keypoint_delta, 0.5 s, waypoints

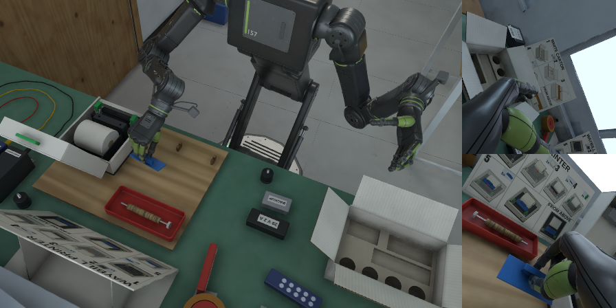R -204 909 678, -15 96 -22, -53 -27 -80, 1, tips 15 34 124, 16 56 126, 6 44 66, -9 40 59, -21 40 53. L 415 694 584, -89 -1 -46, -42 -35 84, 96, tips 15 12 123, 21 -106 124, 4 -106 125, -13 -107 122, -28 -104 102. Base. Camera 1004, 4 79 61, 100 -5 0

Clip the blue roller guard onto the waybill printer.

R427452559515503520522510526t502511497i502489496m500501496r499501498l500501498 L500500500499500501499499501 B500500500
